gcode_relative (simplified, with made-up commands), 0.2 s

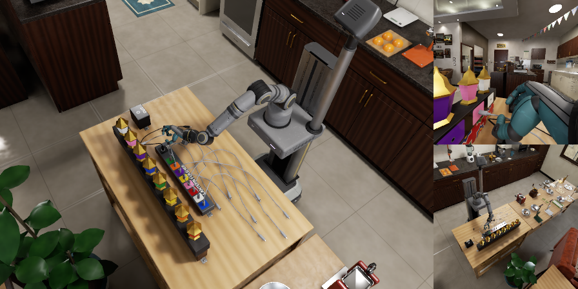R 645 -166 169, 71 -31 -63, -13 -94 31, 14, tips 14 21 90, 14 58 91, 5 37 63. Base. Camera 1067 743 1444, -38 -46 -80, -81 58 5

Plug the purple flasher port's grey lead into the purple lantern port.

G91 G1 X-8.7 Y15.7 Z-1.3 A0.6 B0.4 C2.5 S14.2
